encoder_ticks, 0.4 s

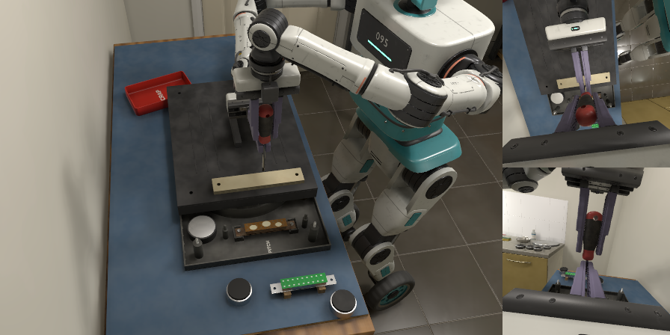R joints 84 35 -98 98 30 12 -128, 528 106 226, 27 96 -6, 96 -27 0, 5. L joints 114 18 -92 64 -71 105 -57, 529 111 272, 0 0 -100, -96 27 0, 32. Torso joints 363. Base. Camera 901 807 1020, -30 -61 -74, -90 43 1
3005,2441,933,3169,2392,2182,594,5,3344,2248,1005,2782,1235,3241,1403,32,363,0,0,2048

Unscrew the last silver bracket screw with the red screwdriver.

3005,2441,934,3169,2391,2182,594,0,3345,2248,1005,2782,1235,3241,1403,54,363,0,0,2048
